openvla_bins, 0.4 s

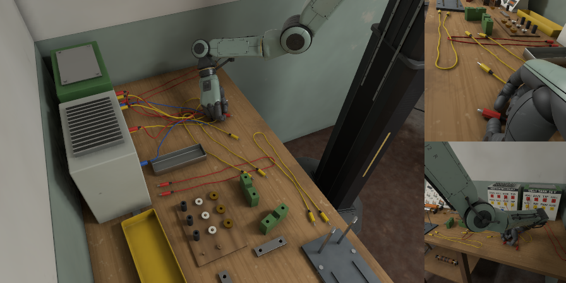R 49 -101 1202, 40 68 61, -22 72 -66, 6, tips 22 39 129, 24 75 131, 8 53 89, -13 49 79. Base. Camera 827, -1 -67 -74

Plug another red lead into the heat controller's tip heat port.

128 132 132 128 128 128 13 128 128 128 128 128 128 128 128 128 128 128 128 128 128 128
